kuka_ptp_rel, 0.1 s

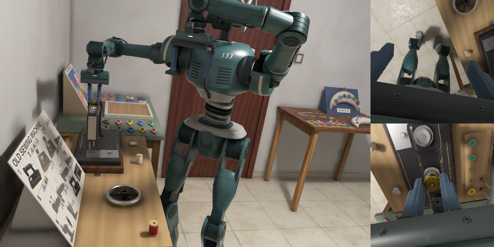R joints 43 86 -41 117 -92 94 168, 354 -407 273, 0 -1 -100, 67 -74 1, 23. L joints 126 20 -97 89 -56 96 -111, 414 44 486, 0 0 -100, 0 -100 0, 110. Torso joints 452. Base. Camera 1323 478 641, -86 -40 -32, -46 88 13

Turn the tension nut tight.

R: PTP_REL {A1 -0.10, A2 0.24, A3 0.00, A4 -0.14, A5 0.36, A6 -0.30, A7 -1.40}
R: GRIP(38.2)
